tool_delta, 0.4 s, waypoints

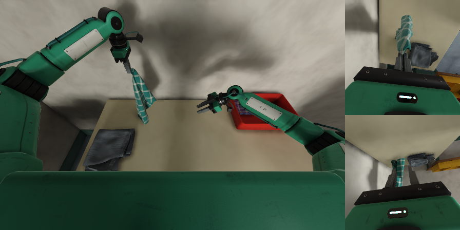R 162 556 438, -74 67 4, -6 0 -100, 32. L -227 363 543, 2 100 0, 1 0 -100, 3. Base. Head 0 54. Camera 818, 0 82 58, 100 0 0

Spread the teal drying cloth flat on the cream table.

R501508494500494500500 L544531462500502500499 B500500500 E499500
